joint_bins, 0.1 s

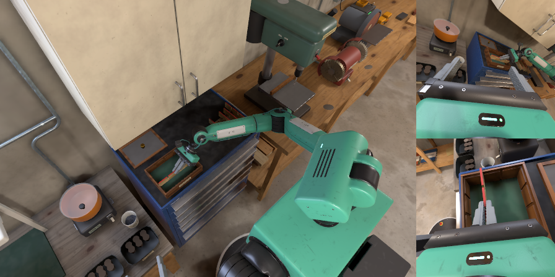R joints 62 19 -78 83 -87 48 -41, 600 111 63, -1 75 -66, 100 1 0, 4. L joints -27 11 71 143 -82 79 -14, 302 439 247, 90 -35 -27, -24 -90 37, 110. Torso joints 802. Base. Camera 86 355 1134, 43 -37 -83, -66 -75 -1

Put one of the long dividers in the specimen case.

128 127 128 127 128 128 127 0 128 128 128 128 128 128 128 255 128 128 128 128
